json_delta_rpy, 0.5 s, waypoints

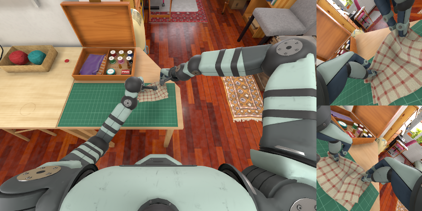R 552 -18 811, -6 25 -96, 95 31 2, 0, tips 12 31 106, 14 42 105, 6 42 108, -9 36 47. L 537 87 771, 3 -10 -99, -99 -17 -1, 0, tips 12 -32 106, 21 -38 104, 4 -41 107, -8 -35 48. Base. Head 0 62. Camera 119 0 1367, 47 0 -89, 0 -100 0

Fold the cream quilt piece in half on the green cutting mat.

{"right": {"position": {"x": 0.0, "y": -1.0, "z": 3.2}, "rotation": {"roll": 0.5, "pitch": 0.1, "yaw": 1.5}, "thumb": {"thumb_x": 2.8, "thumb_y": 27.6, "thumb_z": -10.1}, "index": {"index_x": 1.5, "index_y": -12.9, "index_z": -4.7}, "middle": {"middle_x": -2.5, "middle_y": -13.8, "middle_z": -8.1}, "ring": {"ring_x": 0.0, "ring_y": 0.0, "ring_z": -0.1}}, "left": {"position": {"x": -0.7, "y": 0.7, "z": 6.6}, "rotation": {"roll": -0.5, "pitch": -0.9, "yaw": 1.0}, "thumb": {"thumb_x": 3.0, "thumb_y": -24.0, "thumb_z": -10.0}, "index": {"index_x": -5.0, "index_y": 8.0, "index_z": -4.0}, "middle": {"middle_x": -0.3, "middle_y": 12.5, "middle_z": -7.3}, "ring": {"ring_x": 0.0, "ring_y": -1.6, "ring_z": -2.0}}, "base": {"forward": 0.0, "left": 0.2, "turn_left": 0.0}}
